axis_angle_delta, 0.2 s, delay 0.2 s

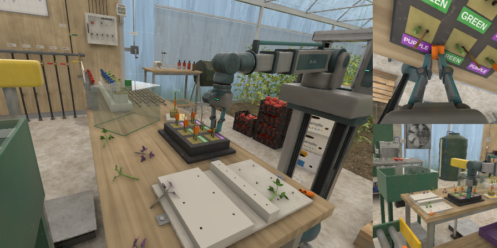R 675 21 921, 4 2 -100, 44 -90 0, 11. Camera 1099 543 1174, -46 -81 -35, -88 47 7

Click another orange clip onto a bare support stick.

position: 0.1 -0.1 1.7; rotation: -0.71 -0.17 0.68 6.5; gripper: 0.8
